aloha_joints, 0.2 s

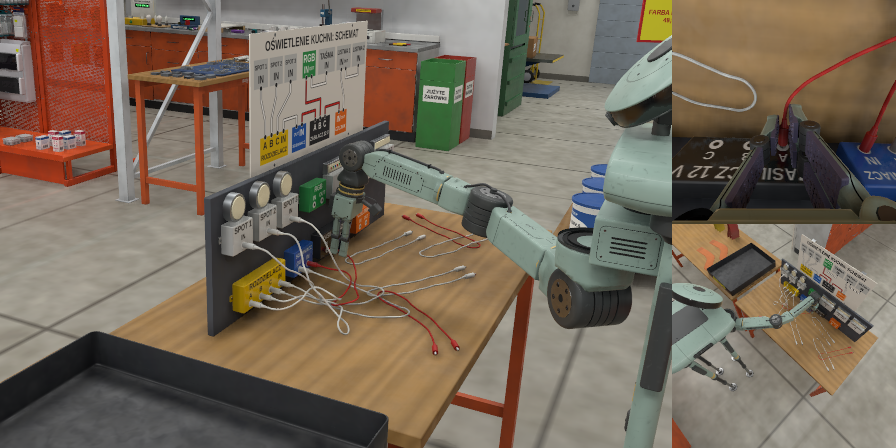R joints 50 96 -81 44 89 -93 -9, 862 -323 58, 14 2 -99, -6 100 1, 11. Torso joints 578. Base. Camera 118 1287 729, 40 -86 -32, -90 -44 3
[0.878, 1.672, -1.415, 0.762, 1.560, -1.618, -0.166, 0.09, 0.578, 0.000, 0.000, 0.000]

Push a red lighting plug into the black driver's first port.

[0.854, 1.671, -1.413, 0.726, 1.551, -1.598, -0.177, 0.00, 0.578, 0.000, 0.000, 0.000]
